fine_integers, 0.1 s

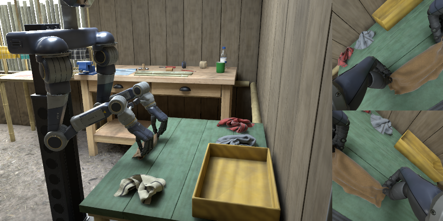R 377 -91 39, -11 6 -99, 99 11 -10, 0, tips 15 39 125, 22 51 126, 4 51 125, -13 47 122, -28 49 109. L 380 106 39, -11 -6 -99, -99 11 10, 0, tips 15 -41 125, 23 -53 127, 2 -48 126, -13 -47 122, -27 -49 110. Base. Camera 776 -1149 580, -26 92 -30, 97 26 -2
37708,-9133,3897,-20185,-22432,411,0,1544,3877,12486,2238,5136,12602,436,5106,12513,-1280,4652,12207,-2791,4883,10924,37962,10605,3853,20207,-22456,-387,0,1506,-4085,12466,2260,-5306,12651,200,-4759,12597,-1267,-4676,12177,-2717,-4912,10962,0,0,0

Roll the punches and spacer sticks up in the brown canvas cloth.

38104,-9161,3953,-20181,-22437,409,0,1820,6992,11020,1916,3150,11640,462,4357,12066,-1280,4646,12207,-2783,4879,10925,38266,10619,3806,20204,-22454,-393,0,1901,-7063,10988,1880,-3249,11705,446,-3869,12117,-1267,-4675,12179,-2707,-4909,10962,-10,-8,1
